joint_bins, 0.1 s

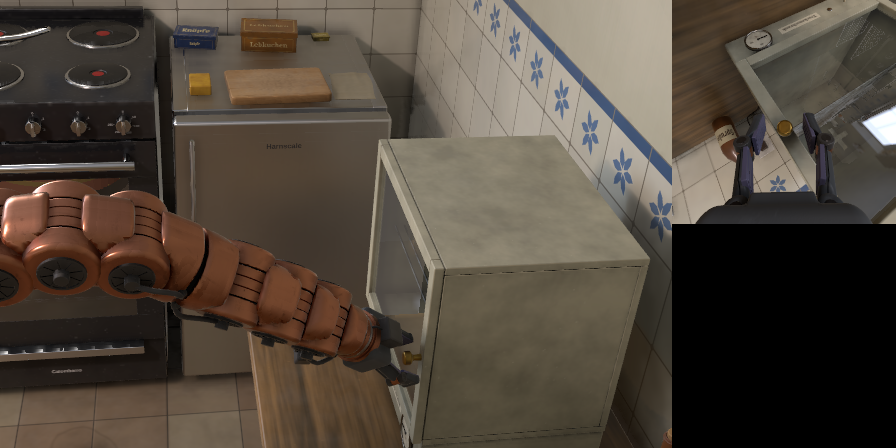R joints 33 12 10 21 37 6 -26, 655 -414 241, 73 -17 -66, 61 61 51, 48. Torso joints 578. Camera -288 -924 1110, 71 48 -52, 59 -81 5

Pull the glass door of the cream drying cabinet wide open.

128 128 128 128 128 128 128 129 128
